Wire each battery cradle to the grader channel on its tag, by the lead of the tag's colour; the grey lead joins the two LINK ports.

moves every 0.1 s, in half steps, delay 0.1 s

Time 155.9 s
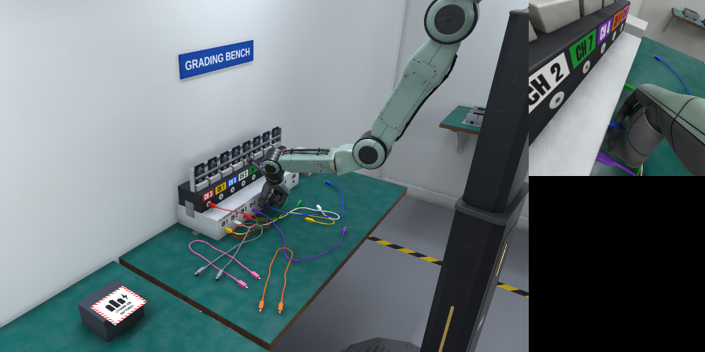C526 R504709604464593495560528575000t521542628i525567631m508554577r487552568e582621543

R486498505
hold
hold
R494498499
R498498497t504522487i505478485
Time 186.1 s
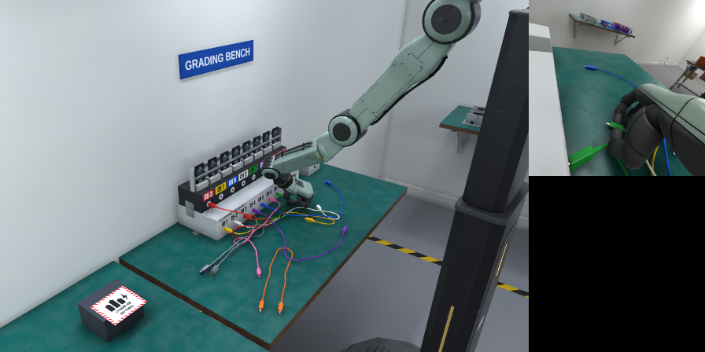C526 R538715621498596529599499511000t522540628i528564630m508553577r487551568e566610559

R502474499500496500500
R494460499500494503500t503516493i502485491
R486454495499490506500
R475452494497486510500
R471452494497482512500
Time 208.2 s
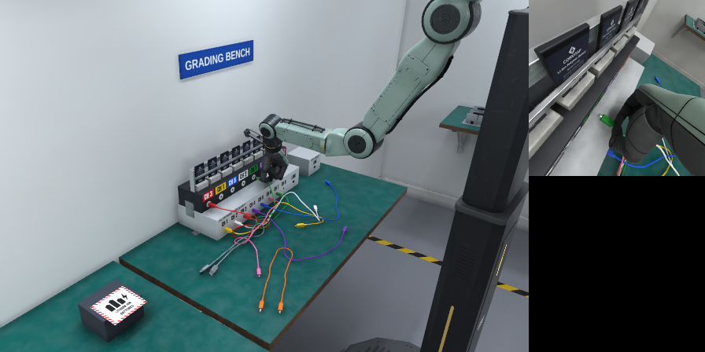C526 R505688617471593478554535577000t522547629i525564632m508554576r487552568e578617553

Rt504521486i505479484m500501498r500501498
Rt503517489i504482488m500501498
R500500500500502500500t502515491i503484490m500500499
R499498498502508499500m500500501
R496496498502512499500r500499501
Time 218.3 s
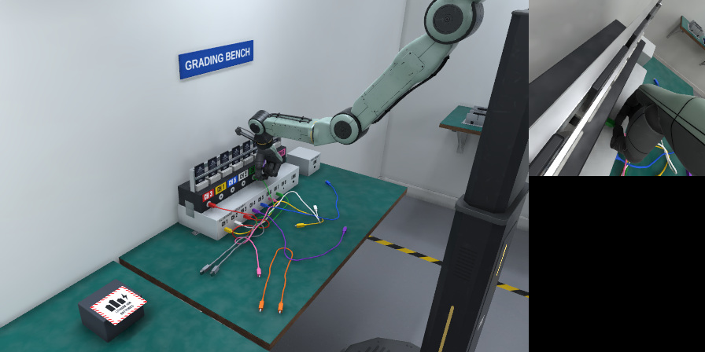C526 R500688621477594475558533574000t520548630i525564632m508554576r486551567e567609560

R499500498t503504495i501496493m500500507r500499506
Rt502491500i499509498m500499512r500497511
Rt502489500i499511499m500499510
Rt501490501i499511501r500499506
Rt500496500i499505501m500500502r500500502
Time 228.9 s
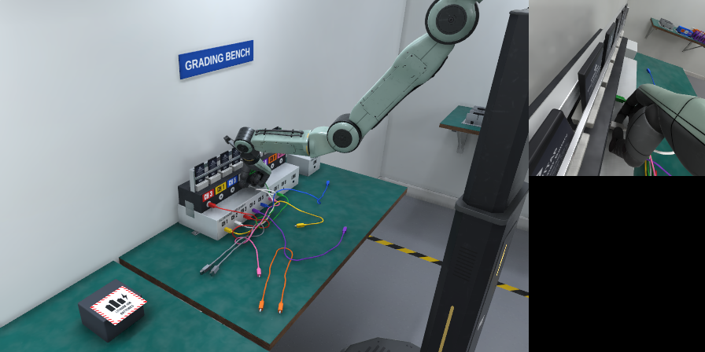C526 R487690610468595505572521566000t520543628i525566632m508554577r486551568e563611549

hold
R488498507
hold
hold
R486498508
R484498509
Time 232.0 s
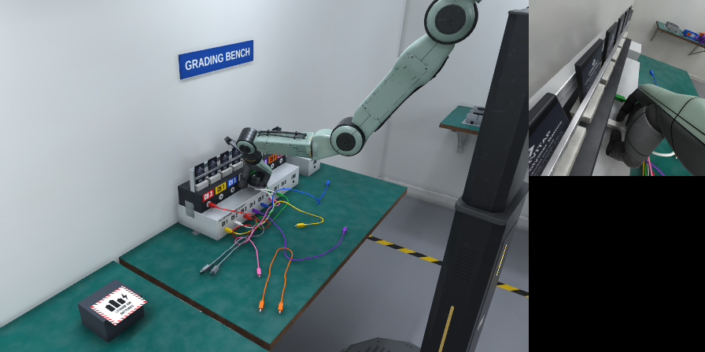C526 R489690609468595503567520572008t522537628i524577631m508552588r487548579e566613548

R511502494500492500500t500503500i500495500
Rt500503500i500495500
R500500500i501495500
Rt501502500i501494500
Rt500502500i500495500
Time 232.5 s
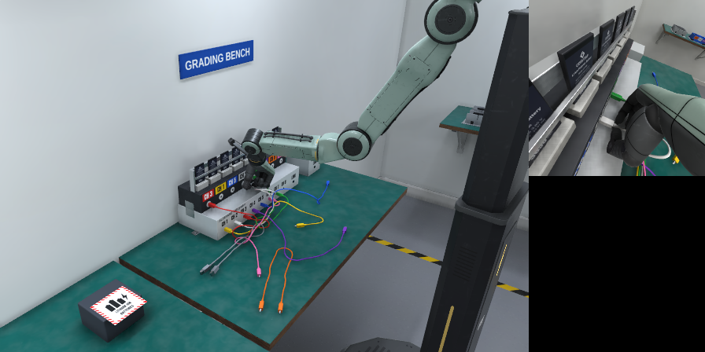C526 R491690608467595501563521575002t522540628i524570631m508553589r487548579e571616546

Rt500503500i500494499
Rt500504500i501495499
Rt500504500
Rt500499500i500499500
Rt502511495i502489494m500500499r500500499
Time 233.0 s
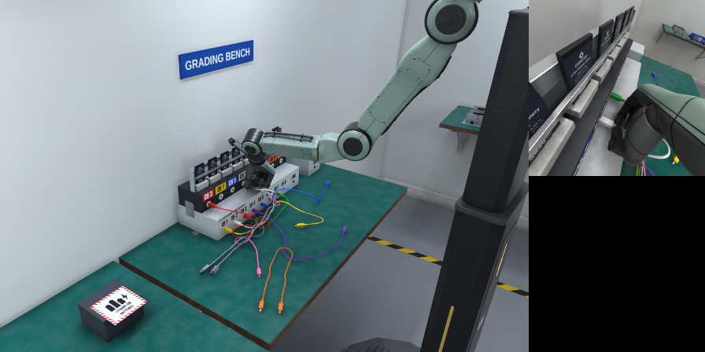C526 R491690608467595501563521575000t522543629i525564631m508553589r487548579e571616546

Rt503522487i504479486m500500496r500500496
Rt505529481i507474479
R492500503i506474479m500500496r500500496
R488500507m500500496r500500497
R483500510t505528481m500500496r500500497
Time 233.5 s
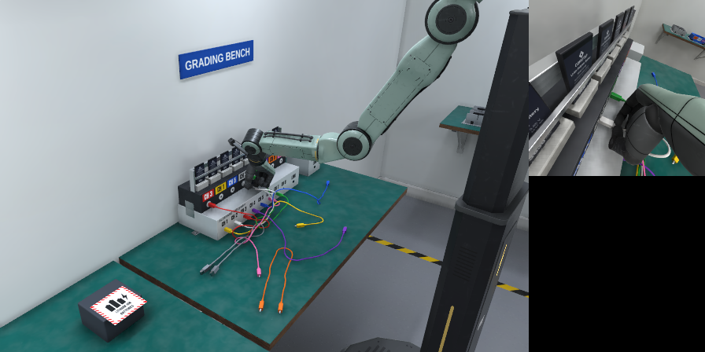C526 R491690608468595501563520575000t522546628i525562630m508553584r487548574e570616546

R478500514m500500496r500501497
R475498514t506527482i506475480m500500496r500501497
R474498515t506525483i506476482m500500496r500501497
R472498513
R471498511m500501498r500501498
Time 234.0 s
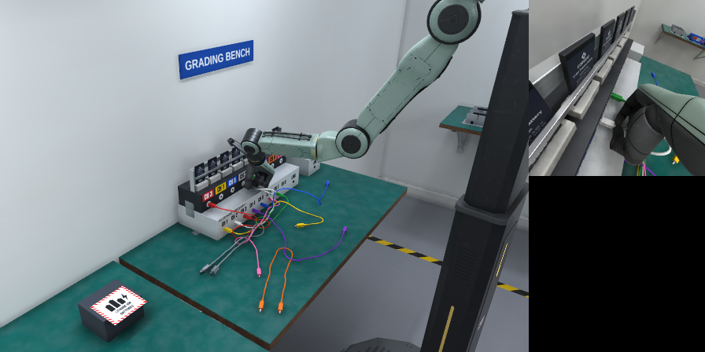C526 R491690608468595501564520574000t520546628i525563630m508553578r487550570e568614547

R470498510t506523485i505477484r500502499
R470500510t505521488i504480487m500500501r500501500
R471500512t505518490i504482489r500500501
R471498514t504516491i503483490m500500502r500499502
hold
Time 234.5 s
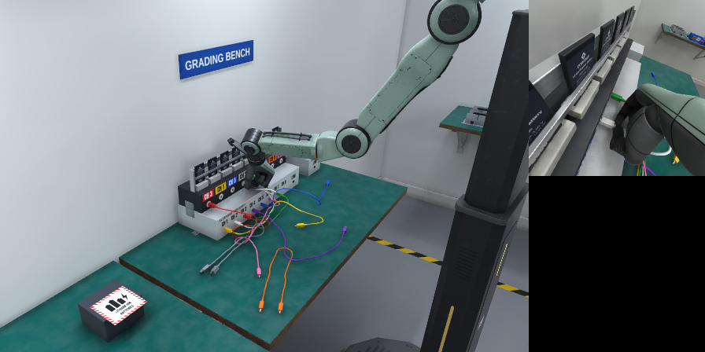C526 R491690608468595502564520574000t520546628i525563630m508553578r487551569e568614547

Rt504513493i503486492m500500502r500500502
Rt504510495i502489494m500499503r500500502
Rt503507497i501491496m500499503
Rt503504498i501494498m500500503r500499502
R474500512t503503499i501495499m500500503r500499503
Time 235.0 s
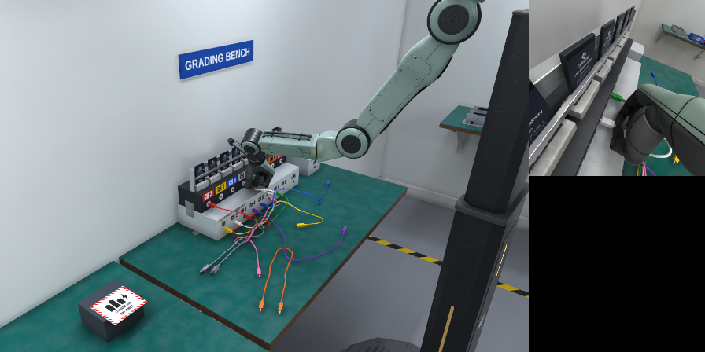C526 R491690608468595502564520575000t520546628i525563630m508552581r487550572e568614547

R485500504
R496500495m500500502r500500502
R498502494t501501499i500498498m500500502r500500502
Rt501496500i499506499m500500503r500499503
Rt501493501i499510500m500499504r500499504
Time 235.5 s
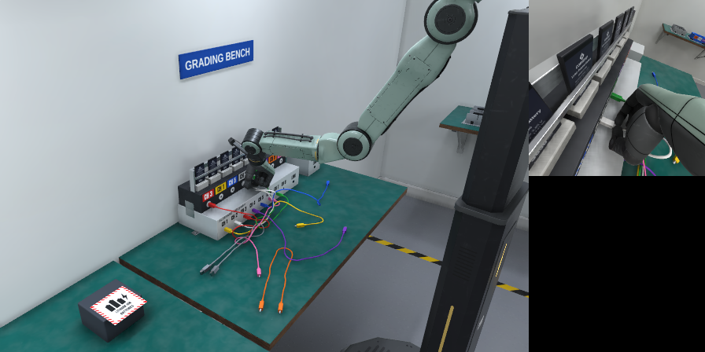C526 R491690608467594502563521575000t521545628i525564631m508552585r487549576e571616546

Rt501493501i499510501m499500503
R500500500t500496500i499506500m499500502
hold
hold
R504498499t500499500
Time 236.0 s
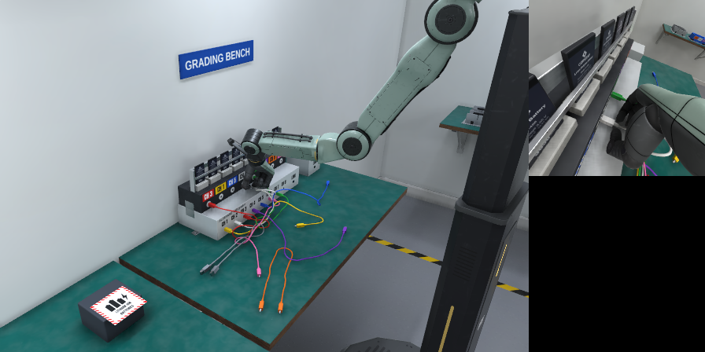C526 R490690607467595501563521575006t522538628i524575630m508552589r487548579e570616546

R511490494t500495500i500504500
R521482492t500495500i499505500
R544476495502502499500t500496500
R568474504502506499500
R585480524504512499500
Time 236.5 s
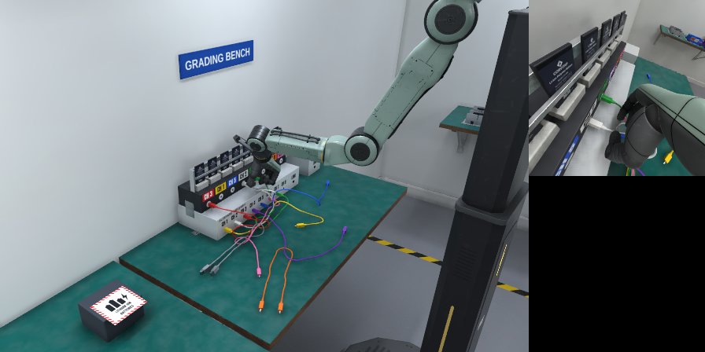C526 R498686606468595502564520574014t522533628i523580630m508552589r487548579e576619544

R597492543506516498500
R599502556508520497500
R597508563509522496500
R597510563508522494500
R597510563508524494500
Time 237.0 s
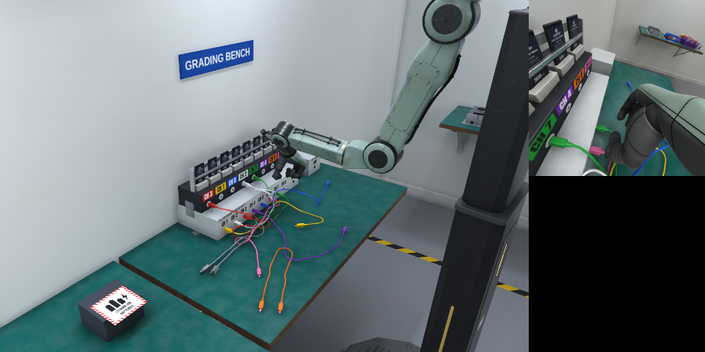C526 R524684620471595513576514564014t522533628i523580630m508552589r487548579e591624542

R595510564509524496500
R596510566511524494500
R598510564510524493500
R595512564508524491500
R591516562508522494500
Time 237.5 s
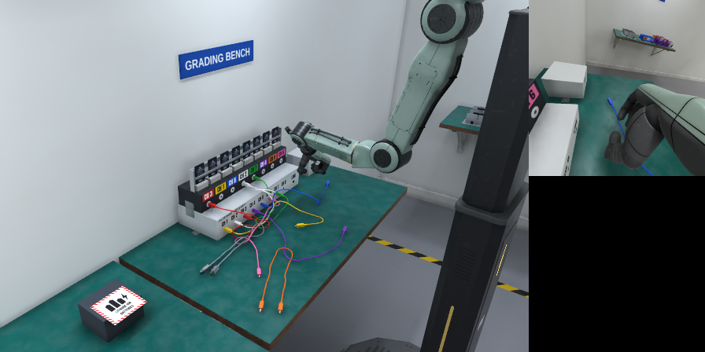C526 R552687639480594526589506546014t522533628i523580630m508552589r487548579e597625544

R587520560508520494500
R579524553507516492500
R566530545505514494500
R551538535505510496500
R535542524503508498500
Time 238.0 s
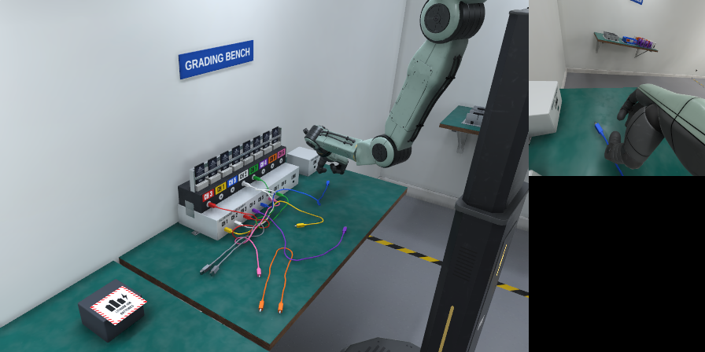C526 R573694653489594533595500532014t522533628i523580630m508552589r487548579e598624550

R520538513
R508532507502504499500
R502518503
R500504500
hold
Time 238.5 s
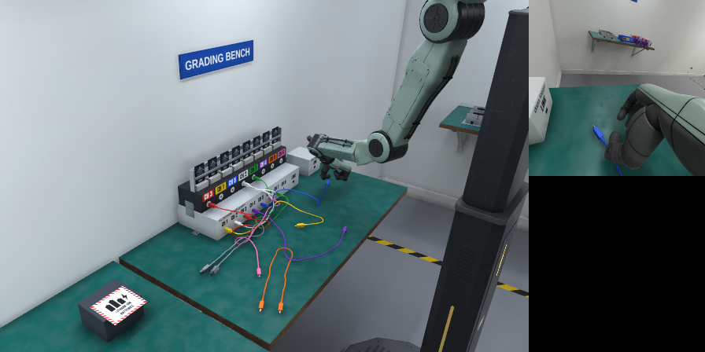C526 R577702656491593535596499528014t522533628i523580630m508552589r487548579e597622555

hold
R495510514499500498500
R491522524496502498500i500499500
R489528528493502498500
R489530528492502499500
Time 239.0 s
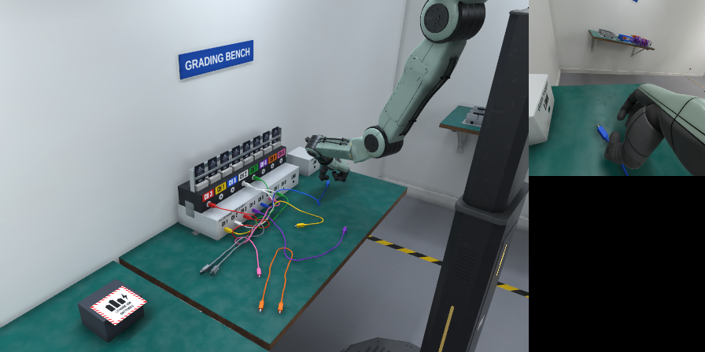C526 R576705659493594533596498527014t522533628i523580630m508552589r487548579e594620559

R491530524493502498500
R493530518496502498500
R496526508
R500522503
R502518499
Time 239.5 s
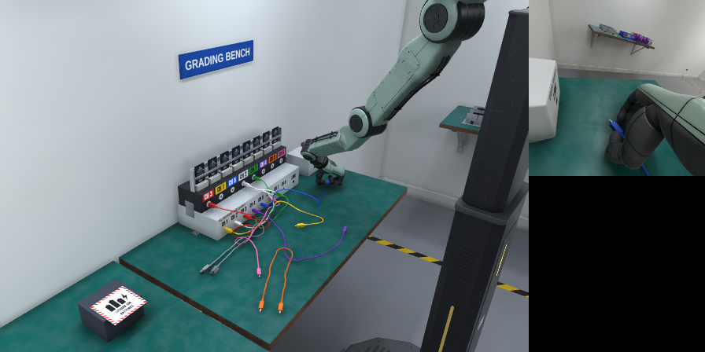C526 R574714664494595529597498526014t522533628i523580631m508552589r487548579e585610576

R500510500i500499500
Rt500503501i500496500
Rt500504501
Ri501495500
Ri501495500
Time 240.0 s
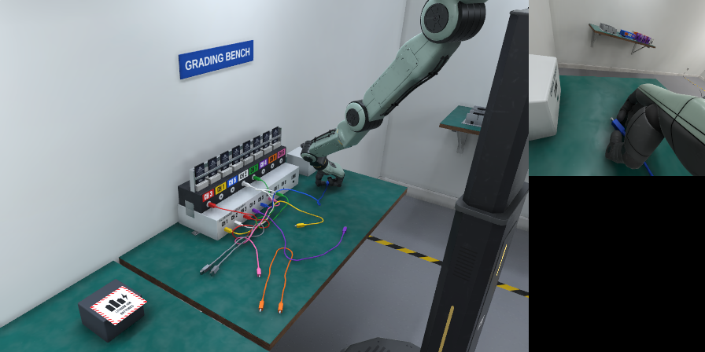C526 R574715664494595529596498526011t521535627i523577630m508552589r487548579e582606580

R505508496i500495500
Rt501503501i500495500
Ri500495500
Rt501504501i501495500
Rt501499501i500498500
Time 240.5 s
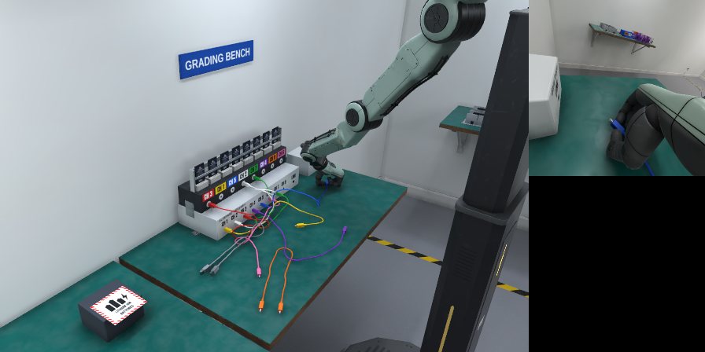C526 R573715664494595529596498526005t522537627i524570631m508552589r487548579e582606580

Rt501503500i501497498r500500499
Rt501509497i501493495m500500497r500500497
Rt502514495i502488493m501500496r500500496
Ri502490495m501500496r500500496
Rt502513496i502490496m500500496r500500497
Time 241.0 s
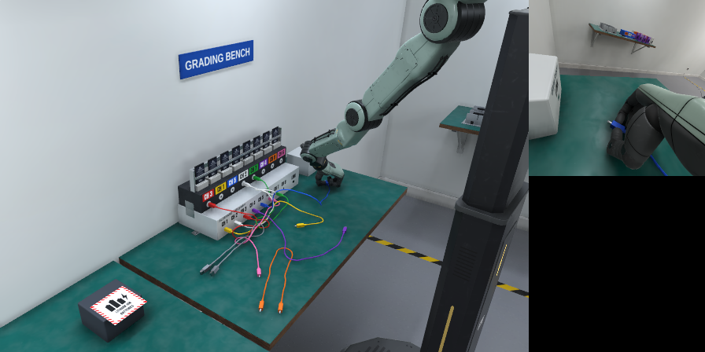C526 R573715664494595529597498526001t522539626i525566628m508552586r487548576e582606580

Rm500500496r500500497
Rt502514495i502489495m500500496r500501497
Ri502488494m500500496r500501497
Rt502515495m500500496r500501497
hold
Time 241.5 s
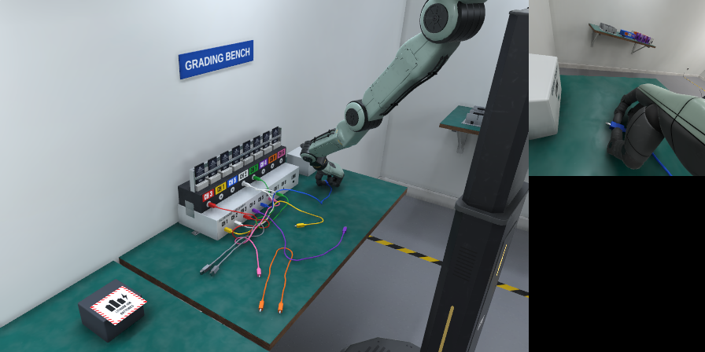C526 R573715665494595529597498526000t522540627i530565630m508552579r487549571e582606580

Rt503515494m500501498r500501498
R506504495
R508498497t504515494i495489493m500502499r500501498
R505488496
R498472494
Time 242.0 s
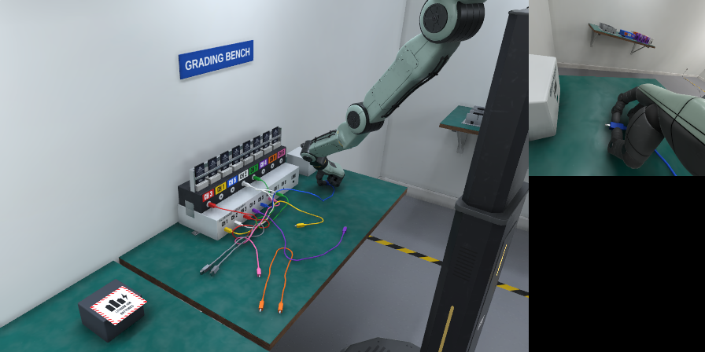C526 R574714664494596529597498526000t521541628i531565630m508554576r487551568e583608578

R492460489500498500500t504511495i496490494m500500499r500501499
R480456477t504510496i496492495
R465456466501496502500t504511495i498490494
R457456462501494502500t504513494
R446456451501492502500t503515493i502488493r500500501
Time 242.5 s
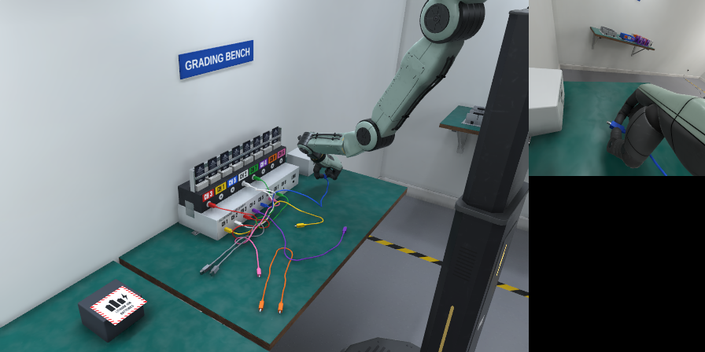C526 R568703659493595529596499528001t523540628i525566631m508554575r487552567e589617565

R428454434500490503500t503515492
R417454422498488504500
R412454418499486506500
R410458420498486507500
R409462418496484508500
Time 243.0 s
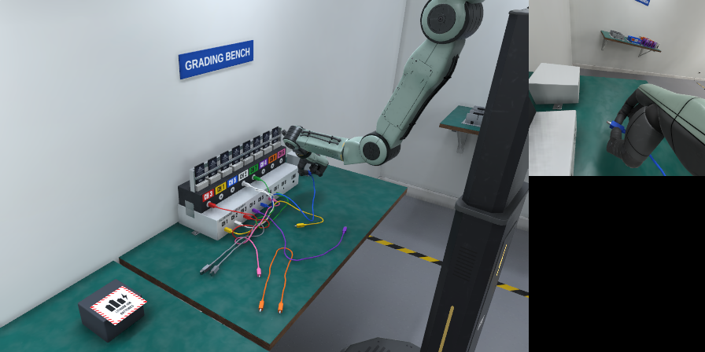C526 R547690639486595529592502538001t523540628i525566631m508554575r486552568e590622550

R409468418495482506500
R409474418493482508500
R407478415492480509500
R407482415490480507500
R407488415490480507500
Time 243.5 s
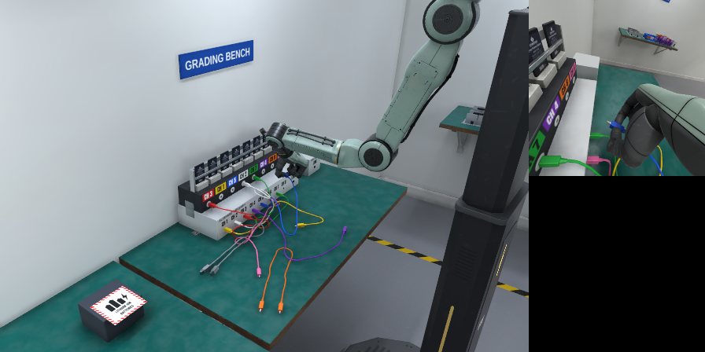C526 R522682616476595521584510553001t523540628i525566631m508554575r486552568e587623543

R408492416490480507500
R411496421491482504500
R419500431491484504500
R427504445492488503500
R436510461495492504500
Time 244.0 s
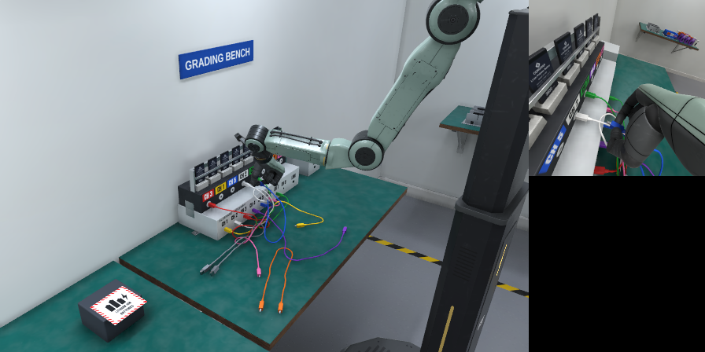C526 R498681595470595509575517564001t523540628i525566631m508554575r486552568e577620539

R448518477495492504500
R464522492
R480516503
R492506503498498501500
Rt502513493i502490494
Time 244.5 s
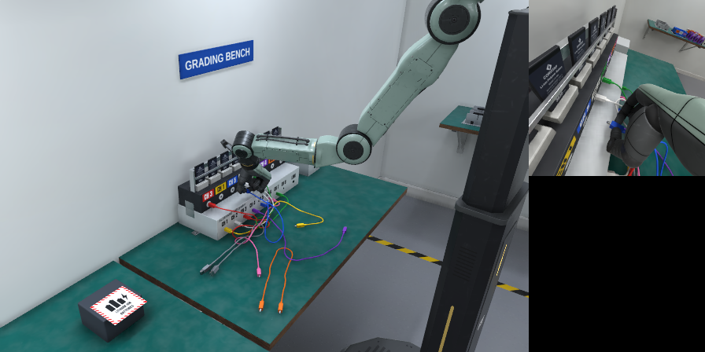C526 R487685591468595506571520567001t523540628i525566631m508554575r486552568e568616539

Rt501509496i501494497r500500499
Rt501507497i501495498
hold
R500500500
Rr500500501
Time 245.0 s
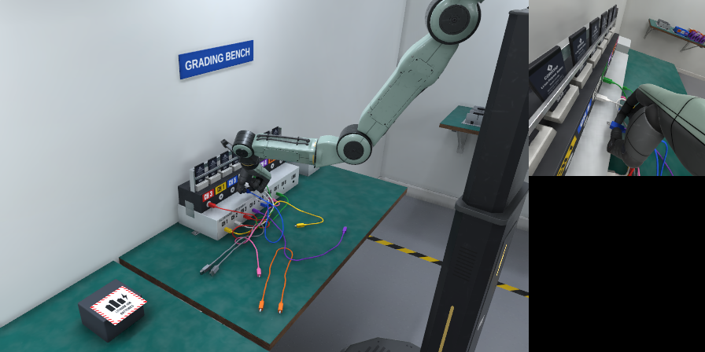C526 R487685591468595505571520568001t522540628i525567631m508554575r487552567e568616540

hold
hold
R492500506501496502500
R478502517504488505500
R471508521505484506500
R476518518506482508500t502508496i501494497
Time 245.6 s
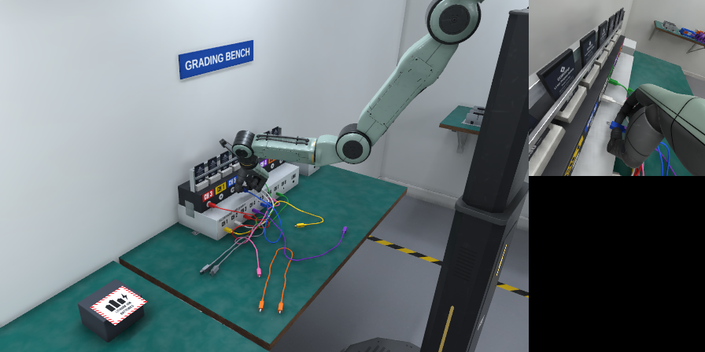C526 R484686593465594505566521572001t522540628i525567631m508554575r486552568e568615540

R481520514505486506500t502510496i501492496m500500501
R487516512t502511495i501491495
R488508511t502512494i502490494
R490502507501500502500t503511495i502491495
R492500506t502507497i501495498m500500499r500500499
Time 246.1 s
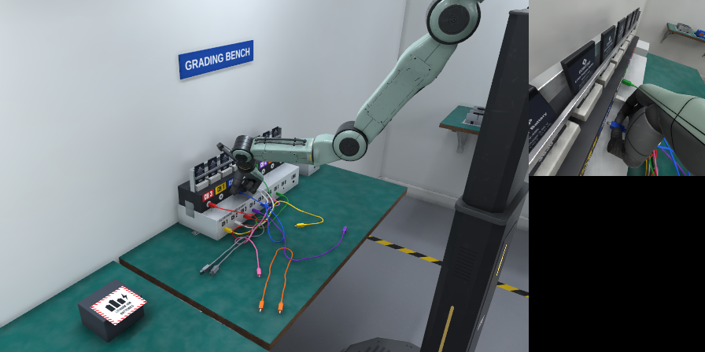C526 R479690597462592504560521577001t522541628i525567631m508554576r486552568e566614542

R494500505
R495500504
Rt502508496i501493496
Rt502510495i501491495m500500501r500500501
Rt502511495i502490495
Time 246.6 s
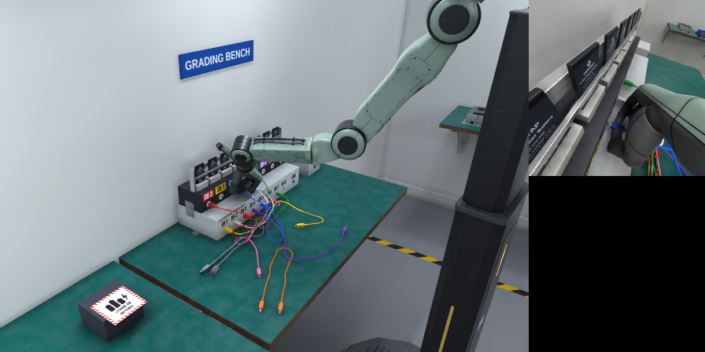C526 R478690597462592505560521578001t522541628i525567631m508554575r487552567e564613542

Rt503513494i503488494
Rt503515493i503487493
Ri502486492
hold
R494498502t503517491i500482489
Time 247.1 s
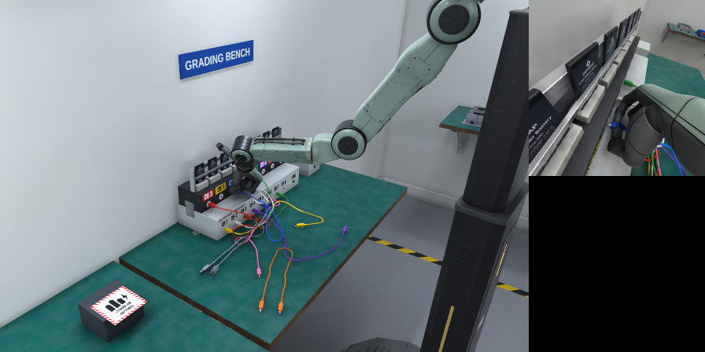C526 R478690597461592505560521577000t522542628i526567632m508554576r486552568e565613542

R492498503t505526483i505475481
R489498506t506528481i506473479
R485496506t506529481i506471478
R483496508t507529482
R482496506
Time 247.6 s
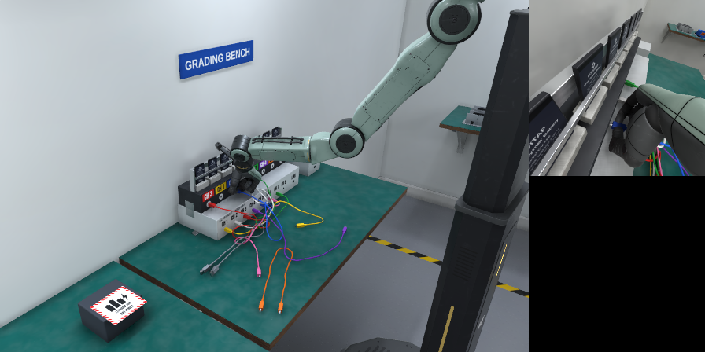C526 R477690598462592505560521577000t520543627i524567632m508554576r486552568e563612543

R480494507
R482496509
R483498508
Rt507527483i507470477
hold
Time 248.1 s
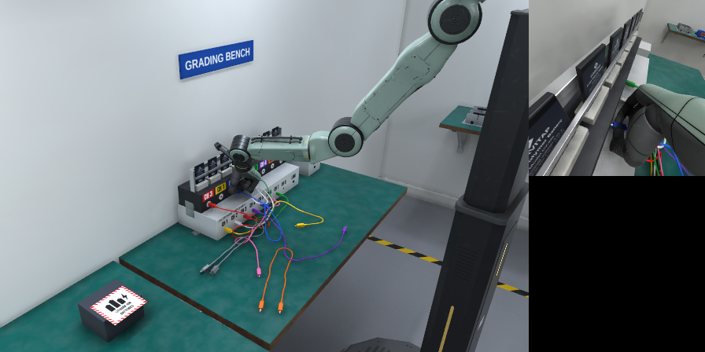C526 R477690598462592505560521577000t520544627i524568632m508554576r486552568e562611543

hold
R493496500
R499496496t505521488i505476484
R499498496t502508497i502491496
Rt499500500i499500500
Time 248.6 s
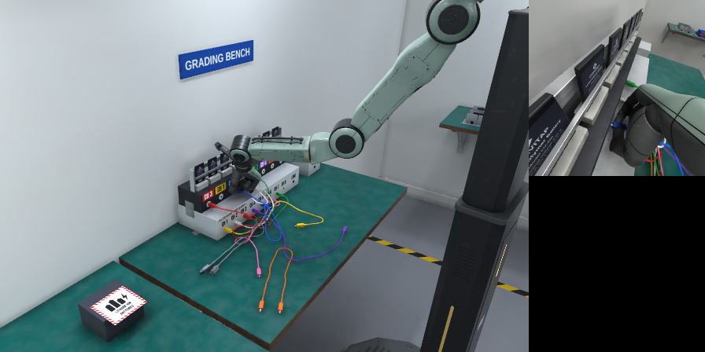C526 R477690598461592505560521577000t520544627i525567632m508554576r486552568e563612543

Rt499499500i499500500
Rt500499499i500500499
Ri500500499
Rt500498499i500502499
Rt501493500i499507498m500499504r500499503
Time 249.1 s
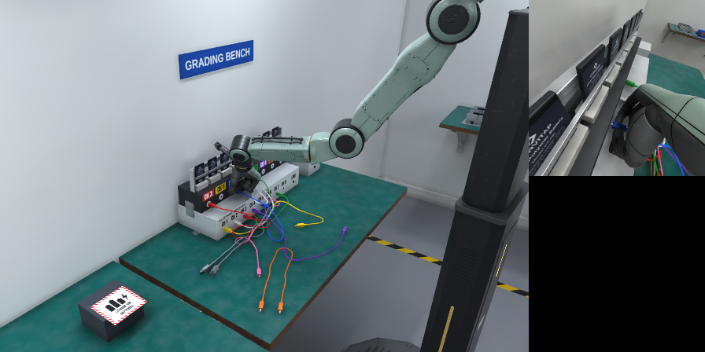C526 R476689598461592505560521578002t519541627i524570632m508554576r486552568e563612543

Rt502492501i499508498m500500507r500499506
Rt502496501i499505499m500500507r500499506
R503500498t502501501i500501500m500500507r500499506
R510502493500502500500i500498501m500499506r500498505
R519502488500506500500i500498500m500499505r500498505
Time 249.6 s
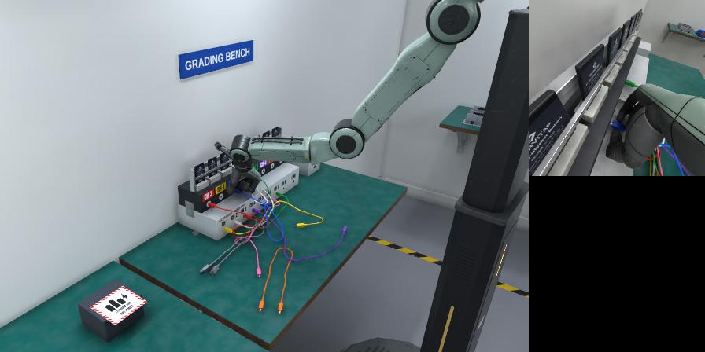C526 R477689597461592505560521577011t522535628i523577630m508553586r487550576e563613543

R520502487500506500500m500500502
R518502487500504500500i500498499m500500501
Rt500504500i500495500
R502500499
Ri500495500
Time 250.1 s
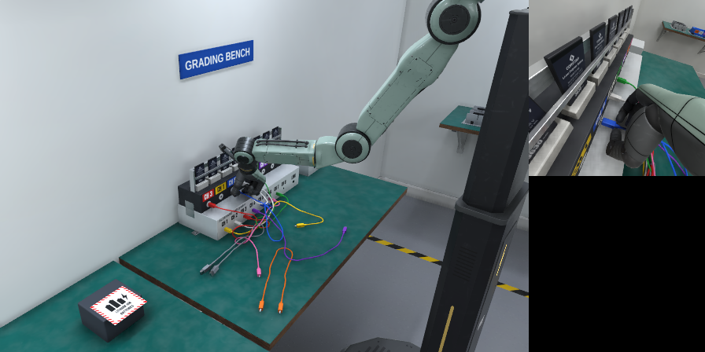C526 R481690595462592506563521575005t522538629i524573631m508553589r487548580e567615540

Rt500502500i501495500
Rt500502500i501495500
Rt500503500i501495500
Rt500504500i500501500
Rt501508496i501492495m500500499r500500498
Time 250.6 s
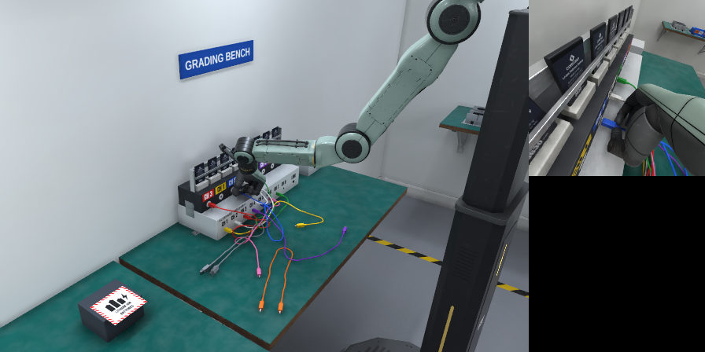C526 R481690595462592506563521575000t522541629i525567631m508553589r487548580e567615541

Rt502516491i503483490m500500496r500500496
Rt504522487i505478486
R494500502t503519489i504481488m500500496r500500496
R489500506t503517490i504482489m500500496r500500497
R484498509t503520488i504479487m500500496r500500497
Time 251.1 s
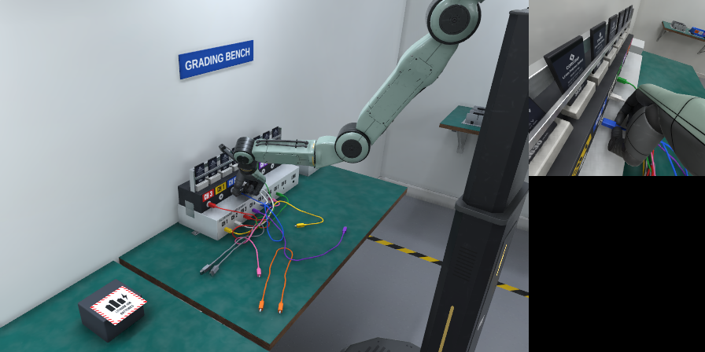C526 R481690595462592506563521575000t522543629i525567631m508553584r487548574e567615541

R480498513t504523486i505477485m500500496r500501497
R478496514t505526484i506474482m500500496r500501497
R477494512501500502500t506528482i506473480m500500496r500501497
R479494508t508530480i507472479r500501497
R479496506m500501498r500501498
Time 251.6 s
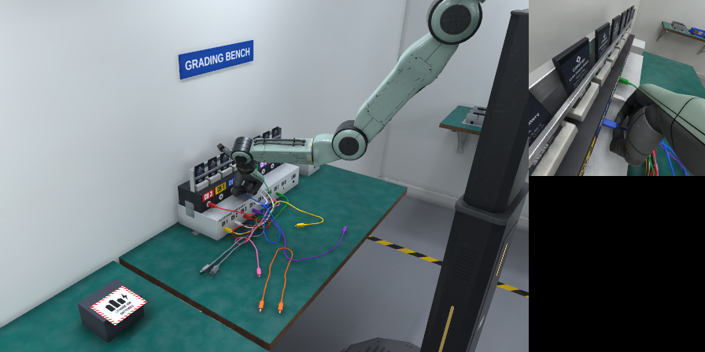C526 R480690596462592507563521575000t519544629i525565631m508553578r487550570e565613542

R479498506r500502498
R479498506
hold
R480498507
hold
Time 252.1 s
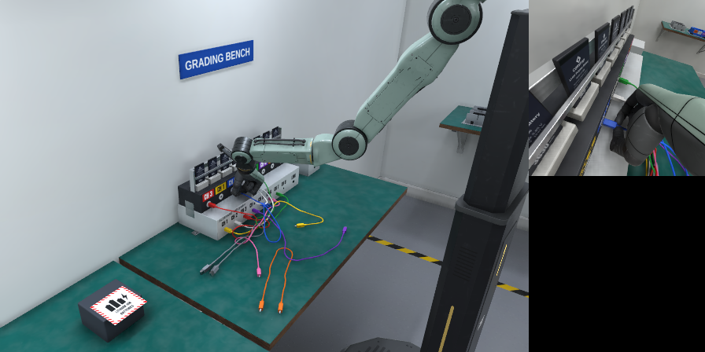C526 R480690596462592507563521575000t519544629i525566631m508554576r487552567e564613542

hold
hold
R488498501
R498498497t508529480
R499498496t506522486i505479486m500500503r500499503
Rt502506495i501496495m500498508r500497507
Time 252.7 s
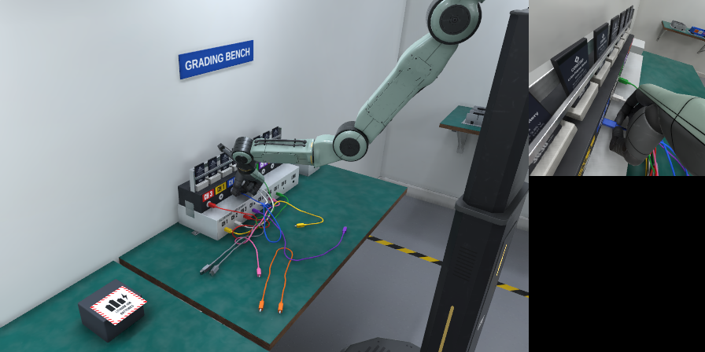C526 R480690595462592507563521575000t521545629i525565631m508554576r487552567e566614541

Rt501494500i499509500m500500508r500499508
Rt501492500i499511500m500500505r500499507
Rt501491500i499510501m500500503r500499506
Rt500496500i499505501m499499505
Ri500500501
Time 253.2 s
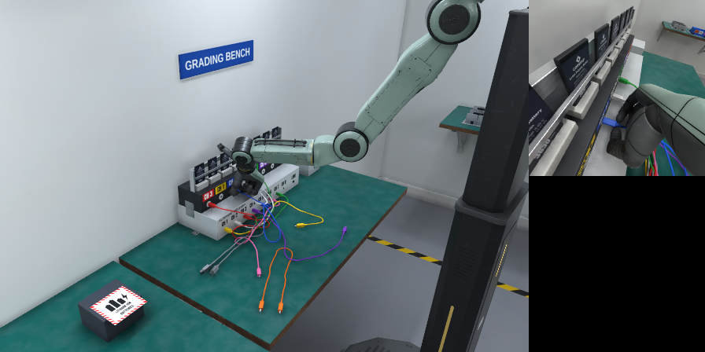C526 R479690595462592507563521575007t523538629i524575630m508553585r487549578e566614541

R502498499t500498500i500502500
R511492494t500495500i499504500
R525484486
R547478480500498497500
R571476472502498496500
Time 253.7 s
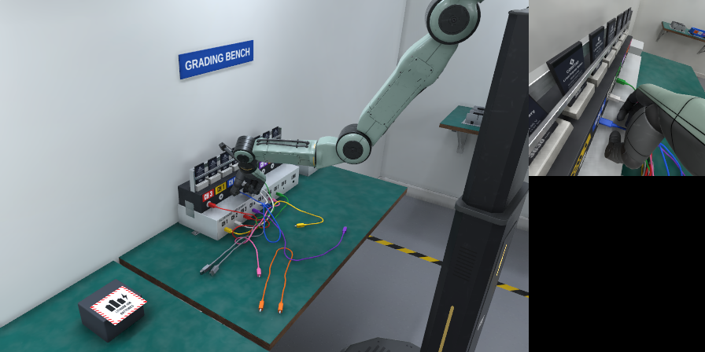C526 R482688594462592507563521575014t522533629i523580631m508552589r487548580e569616540

R594484465504496492500
R610496463504492489500
R617508466506490488500
R617514466506490485500
R617520466506492485500
